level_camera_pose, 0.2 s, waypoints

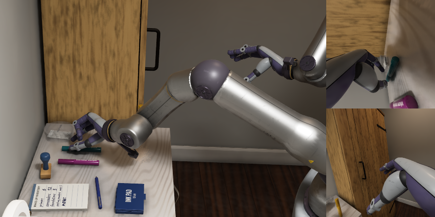R 268 607 1423, -83 54 11, -17 -45 88, 106, tips 16 -12 136, 28 115 137, 6 116 138, -18 116 134. L -222 810 1275, -81 58 0, 15 21 -97, 8, tips 16 -29 137, 24 -72 138, 5 -36 98, -11 -30 88. Camera 843, 3 47 88, 100 -6 0
R567652606417554511483455588106t500500500i500500500m500500500r500500500 L444702569419558500515521403008t500500500i500500500m500500500r500500500

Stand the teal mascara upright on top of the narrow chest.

L443707569418558501514521403008
